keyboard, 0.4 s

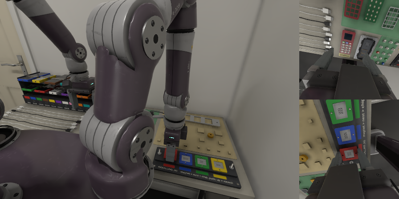R 83 403 387, 0 100 0, -24 0 -97, 51. L -269 294 531, 0 100 0, 98 0 -22, 94. Base. Camera 438, 0 44 90, 100 -1 0

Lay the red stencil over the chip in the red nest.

R> f6 x4
